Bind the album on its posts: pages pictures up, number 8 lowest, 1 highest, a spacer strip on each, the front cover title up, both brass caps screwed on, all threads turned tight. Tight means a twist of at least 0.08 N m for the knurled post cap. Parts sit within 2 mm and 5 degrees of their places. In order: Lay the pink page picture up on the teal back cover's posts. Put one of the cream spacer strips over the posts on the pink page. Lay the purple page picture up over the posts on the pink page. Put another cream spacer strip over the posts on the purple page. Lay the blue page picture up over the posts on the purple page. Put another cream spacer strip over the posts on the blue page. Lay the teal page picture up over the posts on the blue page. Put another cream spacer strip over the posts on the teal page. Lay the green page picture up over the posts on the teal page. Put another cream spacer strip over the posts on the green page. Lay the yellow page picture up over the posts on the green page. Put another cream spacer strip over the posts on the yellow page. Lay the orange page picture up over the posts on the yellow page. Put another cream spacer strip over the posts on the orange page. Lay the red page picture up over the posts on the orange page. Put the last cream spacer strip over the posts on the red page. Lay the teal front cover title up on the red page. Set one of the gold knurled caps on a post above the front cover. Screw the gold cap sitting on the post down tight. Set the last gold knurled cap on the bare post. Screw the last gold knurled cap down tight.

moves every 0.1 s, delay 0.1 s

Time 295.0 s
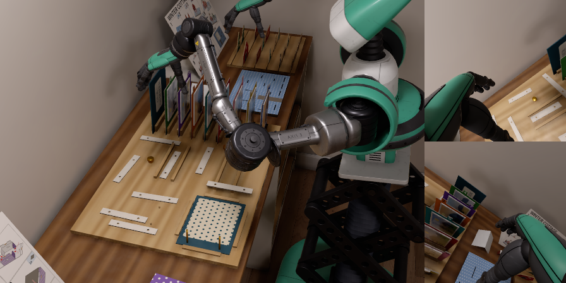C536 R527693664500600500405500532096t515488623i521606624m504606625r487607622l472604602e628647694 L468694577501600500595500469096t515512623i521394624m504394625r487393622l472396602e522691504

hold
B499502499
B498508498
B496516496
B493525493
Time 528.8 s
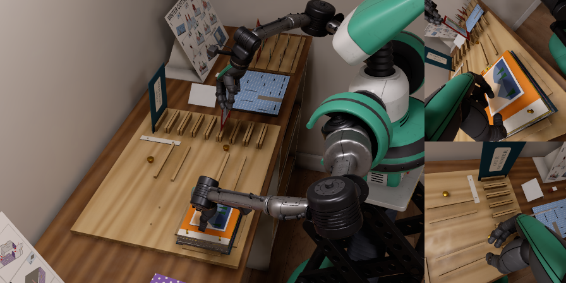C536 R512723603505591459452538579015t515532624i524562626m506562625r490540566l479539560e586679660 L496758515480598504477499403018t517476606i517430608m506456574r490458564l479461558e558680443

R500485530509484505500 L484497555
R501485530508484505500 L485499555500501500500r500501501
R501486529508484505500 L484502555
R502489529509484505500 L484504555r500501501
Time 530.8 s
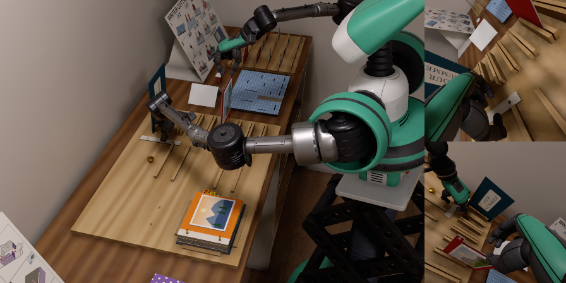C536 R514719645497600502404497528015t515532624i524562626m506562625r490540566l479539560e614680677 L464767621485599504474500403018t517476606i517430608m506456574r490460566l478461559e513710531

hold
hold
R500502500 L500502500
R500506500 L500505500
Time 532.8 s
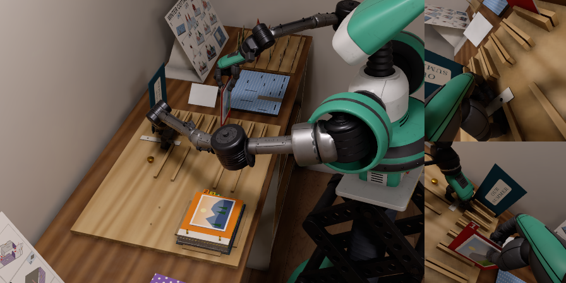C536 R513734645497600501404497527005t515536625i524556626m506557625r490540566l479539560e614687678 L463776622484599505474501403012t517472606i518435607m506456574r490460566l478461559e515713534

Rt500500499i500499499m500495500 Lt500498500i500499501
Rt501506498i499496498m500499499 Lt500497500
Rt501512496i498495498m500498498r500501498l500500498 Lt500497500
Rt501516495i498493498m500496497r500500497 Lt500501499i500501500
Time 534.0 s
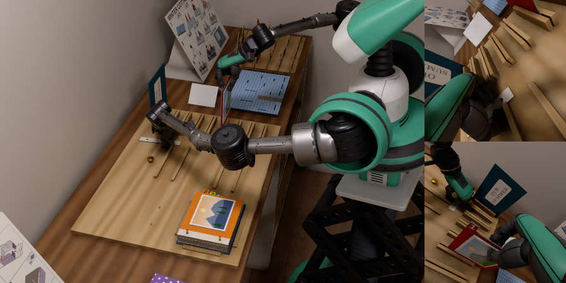C536 R513734645497600501404497527000t515538625i524553626m506554625r490540559l479540554e614687678 L463775621484599505474501403008t518470606i518437607m507456569r490460561l479460555e515713534

R500499500r499501498l500501499 L500500500m500500497r500499497l501499498
R499498500 L500498500
R498494500 L500496499m500499497r500499498l500499498
R498489500r500502499l500501499e498492499 L500492498t500494497i501506498e496493495
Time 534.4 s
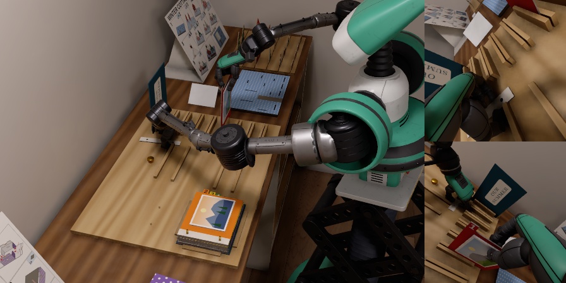C536 R513734645497600501404497527000t515538624i524553626m506554625r490541557l479541552e614687678 L463775621484599505474500403008t518470606i518437607m507456565r490459558l479459553e515713534

R499485497 L501488492t500496498i501504499r500499499e493492485
R498481492498500500500 L503483482t500497499m500500501
R496482481495500501500 L504482467500500501500t500497499i501506497
R492483467491500502500 L505481455t500498499i501506497r499499500
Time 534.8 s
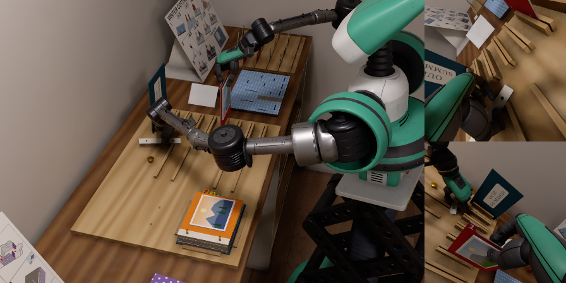C536 R512729644497600500404497527000t515538624i524553626m506554625r490543556l478542551e613684677 L464771619484599505474501403006t518467605i518436608m507455563r490458557l479458551e512711528

R489487456489500503500 L507482449501501501500t500497499i500504499m500500499
R487489452487500504500e481498492 L508485447t500501501i500500502m500501510r500502509l500503508
R486490451485500504500 L507488446500500501500t500499502i500502502
R487490451485501503500 L506489446500500501500t499498502i500503502r500501507
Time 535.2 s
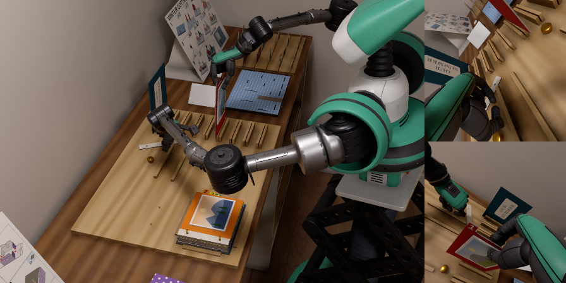C536 R507723627493599485404497528000t515538624i524553626m506554625r490543556l478542551e607683675 L466764599482598506474501403000t518464605i519443606m507456566r490459559l479460553e510709504

R491494466490501502500 L505492461i500504501
R496498485 Lt500496500i501505500
L501499498t500496500
R501499502499500500500 L500500501499500500500t500496500
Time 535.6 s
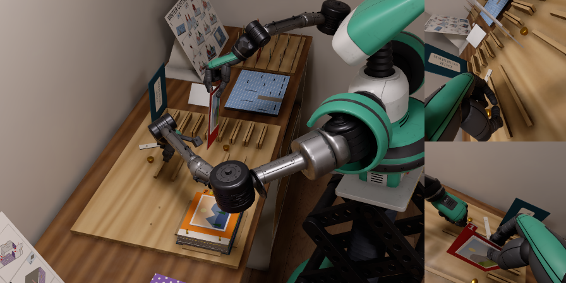C536 R503720613490595472404498529000t515538624i524553626m506554625r490543556l478542551e600684671 L468761583480598506474501403000t517462607i519446608m507456574r490460566l478461559e513707489

Lt500496500
Lt500498498i500503498
R500500499 Li500504498m500500498r500500498l501499498
R500499500 L499500502500499500500t500500498i500502498
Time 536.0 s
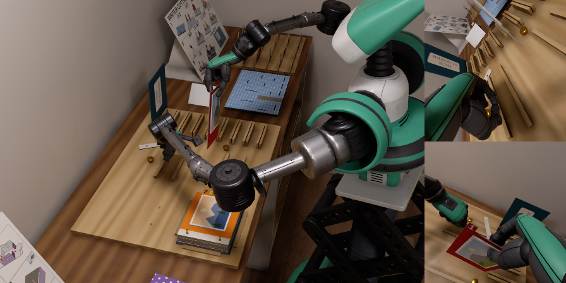C536 R504720613490595471404498529000t515538624i524553626m506554625r490543556l478542551e601684672 L468761584480598505474500403000t517459607i519448608m507456574r490460566l478461559e513707489

L496500507500497500500t500506501i499493500m500500499r500500499l501500500
L492501513500494500500t500512501i498484500m500500502r500500501
L487501521500491499500t500514501i498483500r500500502l500500502
L483502527500488499500t500510501
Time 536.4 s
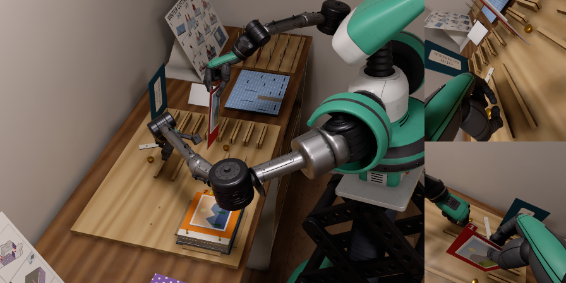C536 R503720613490595471404498529000t515538624i524553626m506554625r490543556l478542551e600684672 L466761586480598504478500402002t517466607i518441608m507456573r490460565l479461558e513707491

L481502532500486499500t500506500
L482503533500485499500t500502499
L486503534501485499500t500501499
L492505532501486500500
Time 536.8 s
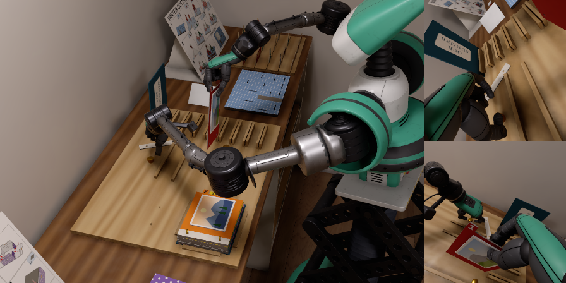C536 R503720613490595471404498529000t515538624i524553626m506554625r490543556l478542551e600684672 L459762598482598500497500400018t517476607i517430607m507456574r490460566l479461560e510708505

L498506531500487500500e499498528
L501506529500488500500e500497526
L502506527500489500500
L502505521500492500500
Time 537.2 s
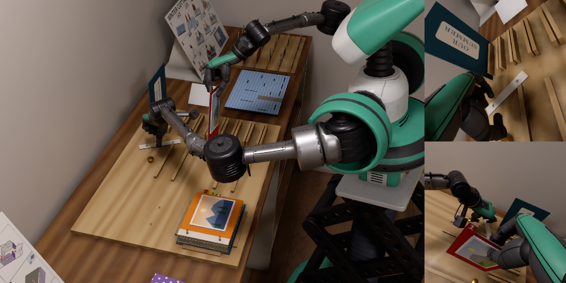C536 R503720613490595471404498529000t515538624i524553626m506554625r490543556l478542551e600684672 L457765611484599497516500401018t517476606i517430607m507456574r490459566l479461560e510708517

L502503515500494500500
L501501508
hold
hold
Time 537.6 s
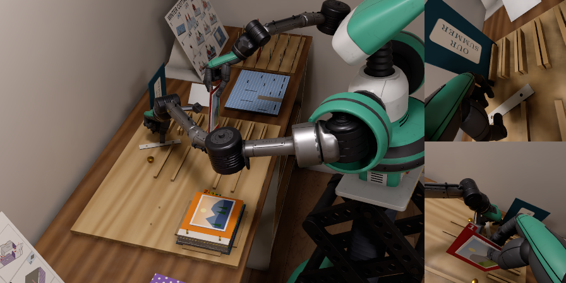C536 R503720613490595471404498529000t515538624i524553626m506554625r490543556l478542551e601684672 L458766618485599496525499403018t517476606i517430607m507456574r490459566l479461560e510708524

hold
L500503500
L500506500
L501510501
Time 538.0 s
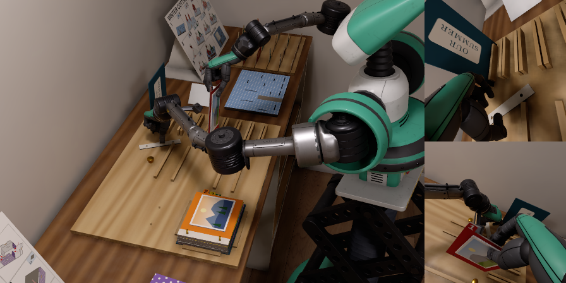C536 R503720613490595471404498529000t515538624i524553626m506554625r490543556l478542551e601684672 L457767618485599496525500403018t517476606i517430607m507456574r490459566l479461560e510708524

L501512502501500500500
L501513502
L501513501
L501511501
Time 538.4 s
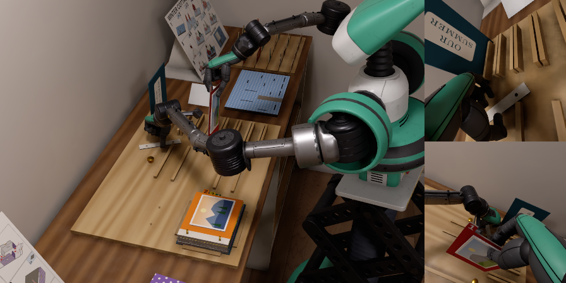C536 R503720613490595471404498529000t515538624i524553626m506554625r490543556l478542551e601684672 L458772618485599496525500403018t517476606i517430607m507456574r490459566l479461560e511711525

L500508500
L500505500
L500503500
hold
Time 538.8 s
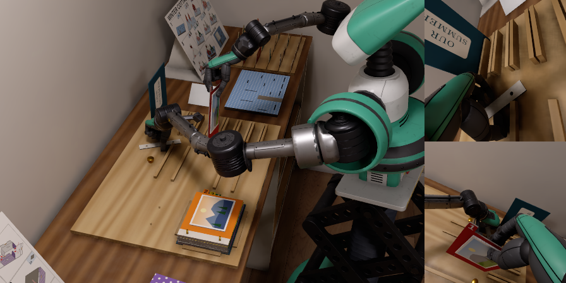C536 R503720613490595471404498529000t515538624i524553626m506554625r490543556l478542551e601684672 L458776619485599497525500403018t517476606i517430607m507456574r490459566l479461560e512712526

hold
Lt500497500i500502501
Lt500495500i500504501
Li500504501
Li501505500
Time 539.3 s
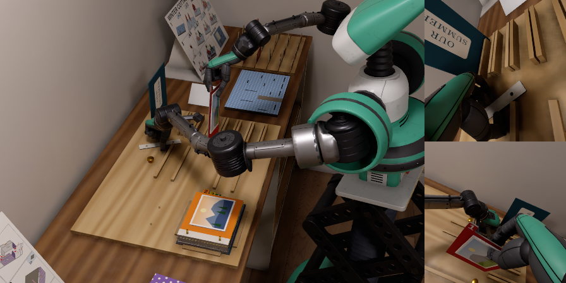C536 R504720613490595471404498529000t515538624i524553626m506554625r490543556l478542551e601684672 L458776619485599497525501403013t517473607i517433608m507456574r490459566l479461560e512712526

Li501505500
Lt500498500i500505500
Lt500498500i500504501
Lt500501499i500500501
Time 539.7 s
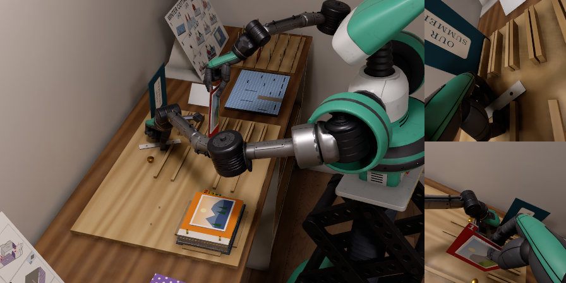C536 R504720613490595471404498529000t515538624i524553626m506554625r490543556l478542551e601684672 L458776619485599497525501403009t517471607i518438608m507456574r490459566l479461560e512712526

L500501499t501498498i501502498m500500499r500500499l500500499
Rt501514495 Lt501495497i501505497m500500497r500500497l500500497
Lt501494498i501506497l501500497
Lm500500497r500500497
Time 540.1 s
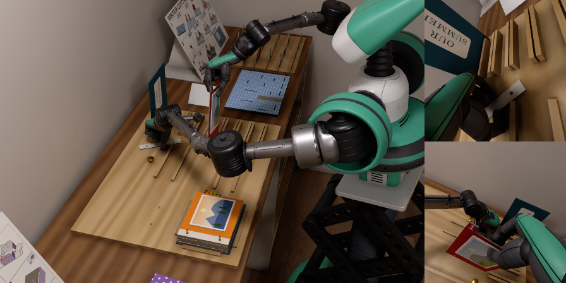C536 R503720613490595471404498529000t515538624i524553626m506554625r490543556l478542551e601684672 L458776618485599497525500403009t518470606i518437607m507456572r490460564l478461558e512712526

Lm500500497r500500497l501499498
R500500500 Lm500500497l501500498
Lm500500497r500500497l500500498
Lt500495497m500500497l500500498
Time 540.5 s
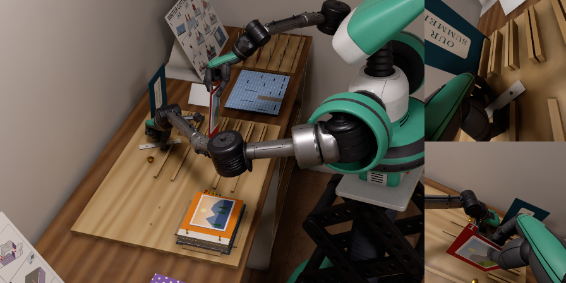C536 R504720613490595471404498529000t515538624i524553626m506554625r490543556l478542551e601684672 L458776618485599496525500403009t518470607i518437607m507456568r490460561l479460555e512712526

L500499500m500500497r500499497l500500498
L500497500
L500494500m500500497r500499498l500499498
L500491501
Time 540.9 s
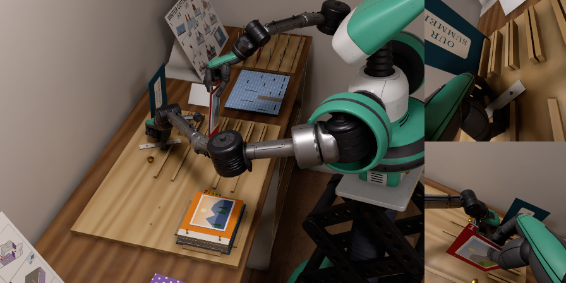C536 R503720613490595471404498529000t515538624i524553626m506554625r490543556l478542551e601684672 L458775618485599496525500403008t518470607i518437608m507456565r490459558l479460553e512712526

L500489501
L499488500m500499499r499499499l500499499
L498487496
L498486490
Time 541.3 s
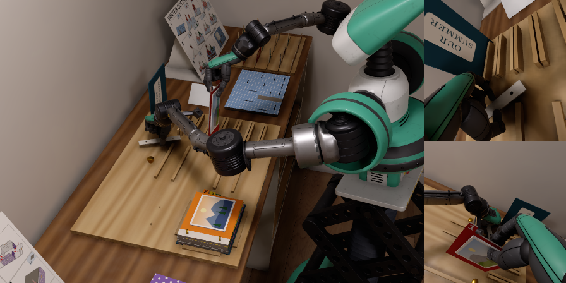C536 R503720613490595471404498529000t515538624i524553626m506554625r490543556l478542551e601684672 L457771618485599496525500403009t518470607i518437608m507455563r490458557l478459551e511711525

L496484482e495490481
L494482475
L493481470
L494482467
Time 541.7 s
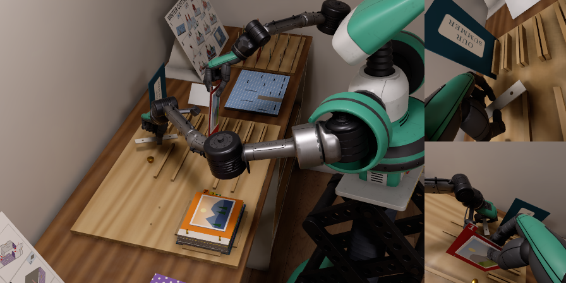C536 R503720613490595471404498529000t515538624i524553626m506554625r490543556l478542551e601684672 L456764611484599497525501403009t518470607i518437608m507455562r490458556l478458551e510707518

R500499497499501500500 L496484464
R500498494498501499500 L499486460500502500500
R499497489496502498500 L504490454500505501500
R498496485495503498500 L509493449500506502500
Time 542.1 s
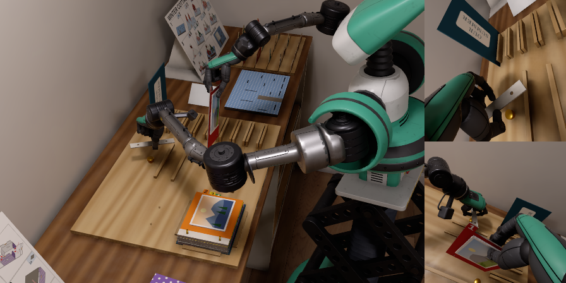C536 R503720612490595469405500530000t515538624i524553626m506554625r490543556l478542551e600684671 L454758595484599497523501403009t518470607i518437608m507455562r490458556l478458551e509705504

R499495481494505497500 L512496445500507502500
R500494480492506496500 L514496443500508501500
R500493479490508494500 L514496443499508501500e521488451
R501494479489509491500 L514496443499508501500
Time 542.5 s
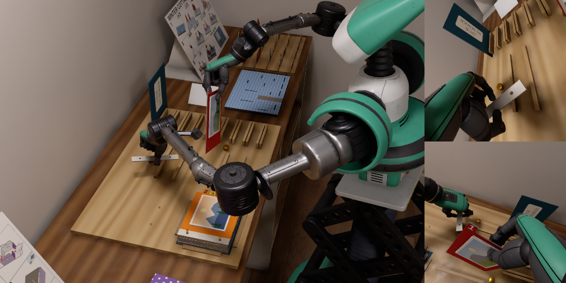C536 R503717603492591460407508537000t515538624i524553626m506554625r490543556l478542551e596684669 L459756572480598499513502401009t518470607i518437608m507455562r490458556l478458551e515703482

R502494478489510490500 L514497443499508501500
R502496478488510490500 L514497443500508502500
R502500478488510490500 L514497444500508502500
R503504478488510490500 L514497444500508501500
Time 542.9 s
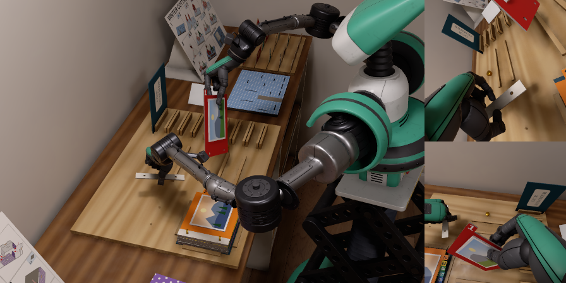C536 R504716594498584446416527546000t515538624i524553626m506554625r490543556l478542551e590684665 L465754549476597501502502400009t518470607i518437608m507455562r490458556l478458551e526698464

R502507478488511489500e490502491 L514498444500508501500
R501510477488511489500 L513498443500507501500
R501511477488510490500 L513498443500507501500
R502513477488510490500 L513498443500508501500
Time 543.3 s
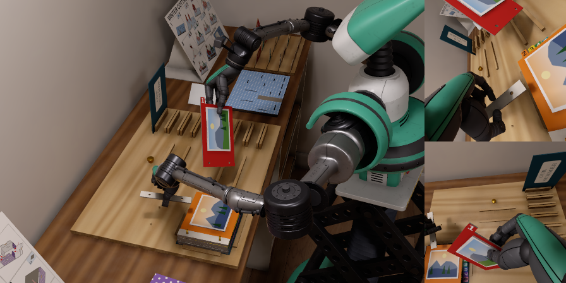C536 R504719584500574433429548552000t514538624i524553626m506554625r490543556l478542551e586685661 L471753526474597504491502400009t518470607i518437608m507455562r490458556l478458551e540690451

R501514478487510489500 L514498444500508502500e531488485
R501514477487510489500 L514497444499508502500
R502515477488510490500 L513497446499507501500
R502513477488511490500 L512497450500507501500
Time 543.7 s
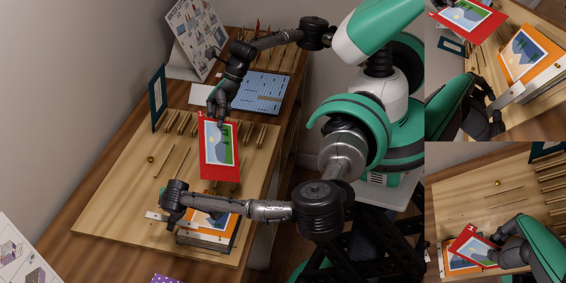C536 R505724574500560420445567551000t514538624i524553626m506554625r490543556l478542551e582691657 L476752503472596507480501402009t518470607i518437608m507455562r490458556l478458551e553684445

R502514478488511489500 L510498461500505501500
R501514478488510489500 L507499475500503500500
R502514478488510490500e496513492 L503500488
R502515478488511490500e497513492
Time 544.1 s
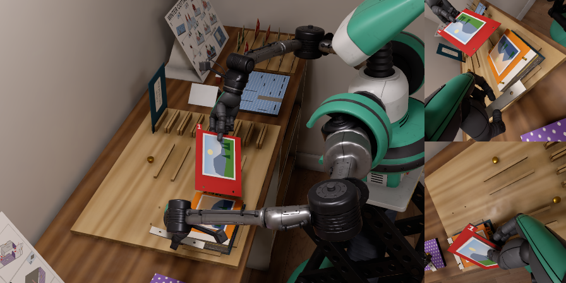C536 R505730564495546411464582545000t514538624i524553626m506554625r490543556l478542551e579697653 L480751489471595509474501404009t518470607i518437608m507455562r490458556l478458551e560681443

R502515477488511490500 L500499500499500500500
R502515477488510490500
R502515478488510490500
R502516478489510490500
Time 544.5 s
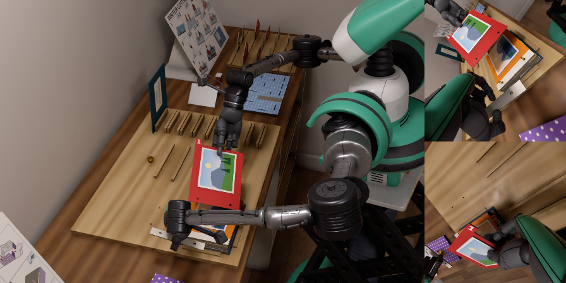C536 R505735554487532406482592534000t514538624i524553626m506554625r490543556l478542551e578704650 L480751489471595509473501404009t518470607i518437608m507455562r490458556l478458551e560681443

R502517479490510490500 L500500500
R502516480490509491500
R501516484492507493500 L500500500
R501517488494505496500
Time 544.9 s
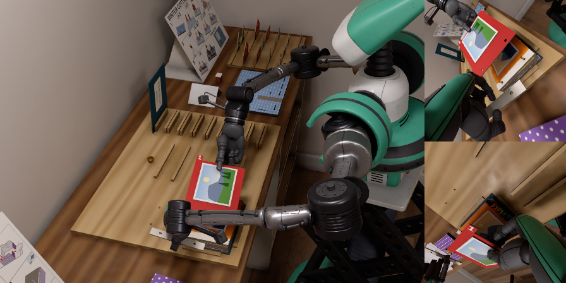C536 R506742545477520405499598521000t514538624i524553626m506554625r490543556l478542551e577711645 L480751489471595509474501404009t518470607i518437608m507455562r490458556l478458551e560681443

R500517492496503497500
R500516494498502498500
R500512496499501499500 Lt499495496i501507498r500499499
R501508497499501500500e500502499
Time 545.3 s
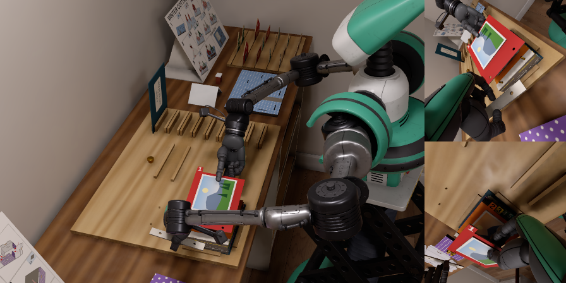C536 R506749542474517405504599516000t514538624i524553626m506554625r490543556l478542551e578717643 L480751489471595509474501404009t518470607i518437608m507455562r490458556l478458551e560681443

R500504499
hold
hold
hold
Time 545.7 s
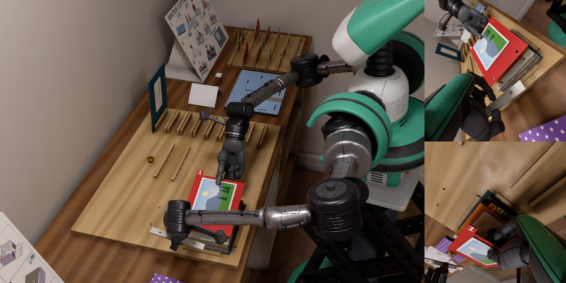C536 R506750541473516405504599515000t514538624i524553626m506554625r490543556l478542551e578717642 L480751489471595509474501404008t517469605i518436609m507455562r490457556l478458551e560681443

R500501500500500499500
R500502501500501499500
R500504501500502498500
R500506501499502498500
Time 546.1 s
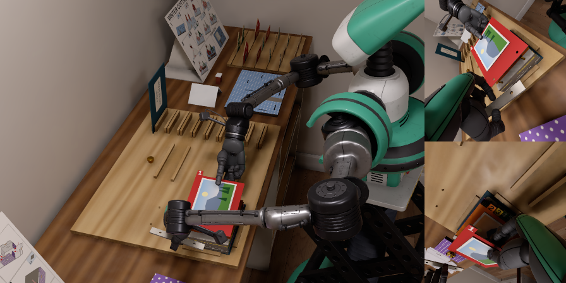C536 R505751542473516405505599516000t514538624i524553626m506554625r490543556l478542551e578717642 L480751489471595509474501404008t517469605i518436609m507455562r490457556l478458551e560681443

R499508501499502498500 Lt500497498i502509495
R499508501
R500508501500501499500
R501508500
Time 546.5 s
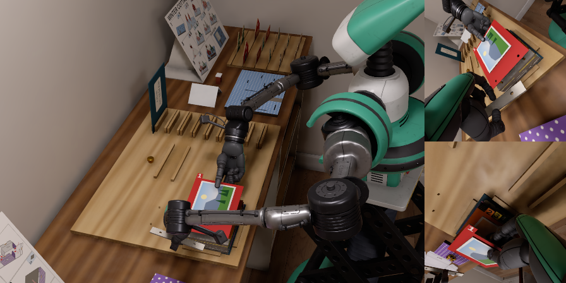C536 R505754542471516406508599514000t514538624i524553626m506554625r490543556l478542551e578719642 L480751489471595509474501404008t517469606i519437609m507455562r490457556l478458551e560681443

R500507500t502513495
R500507500
R500505501
R500504500
